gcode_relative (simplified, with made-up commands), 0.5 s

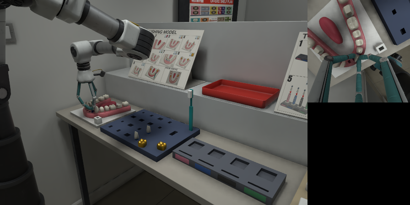R 440 -57 45, 7 0 -100, -100 -4 -7, 8, tips 0 -18 200, 6 4 198, -5 3 198. Base. Camera -445 -721 466, 88 32 -36, 33 -94 -3

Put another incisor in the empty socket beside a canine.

G91 G1 X-0.4 Y0.0 Z-10.8 A0.0 B0.0 C0.0 S0.0
